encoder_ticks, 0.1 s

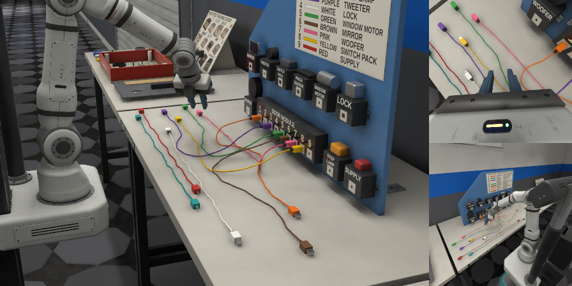R joints -6 2 122 38 39 -75, 509 132 114, 32 42 -85, 81 -59 1, 30. Torso joints 365. Base. Camera 36 -1516 604, 29 90 -34, 95 -31 -1
1981,2076,3438,2475,2490,1200,30,365,0,0,2048

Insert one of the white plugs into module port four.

1945,2065,3467,2502,2522,1110,30,365,0,0,2048
